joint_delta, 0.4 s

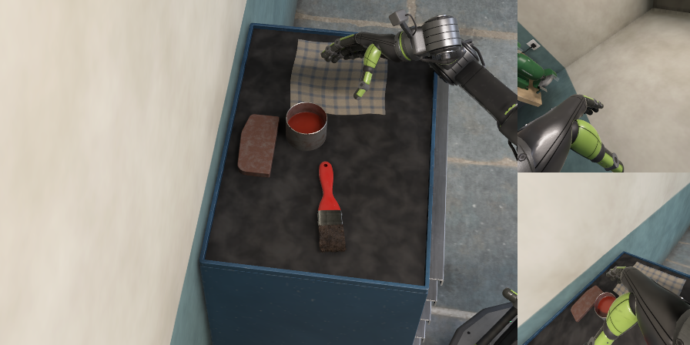R joints -41 72 99 126 -124 115 -66, 279 -574 219, 77 -8 -63, -22 -96 -14, 96, tips 15 -22 118, 21 116 118, 4 116 120, -13 117 115, -28 114 95. L joints 55 18 -32 137 4 -76 127, 458 25 303, 50 -85 17, -84 -53 -14, 96, tips 15 12 123, 21 -106 124, 4 -106 125, -13 -107 122, -28 -104 102. Torso joints 367. Camera 1081 280 1530, -33 -47 -82, -80 60 -2

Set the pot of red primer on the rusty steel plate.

R410475418470416488458500t500500500i500500500m500500500r500501500l500500500 L499500500500499501500500 T501
